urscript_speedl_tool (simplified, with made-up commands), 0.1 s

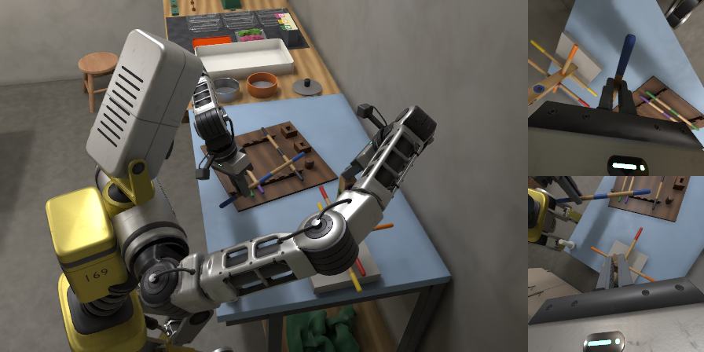R 193 687 764, -43 84 32, 59 -1 80, 8. L -48 807 828, 33 94 -5, -66 27 70, 10. Base. Camera 1005, 0 68 74, 100 0 0

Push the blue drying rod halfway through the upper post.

right: speedl(in_tool([0.000, 0.000, 0.000, 0.00, 0.00, 0.00]), a=5)
right: rq_move(255)
left: speedl(in_tool([0.134, -0.114, 0.011, 0.27, 0.21, 0.62]), a=5)
left: rq_move(254)
set_base([0.000, 0.000, 0.00])
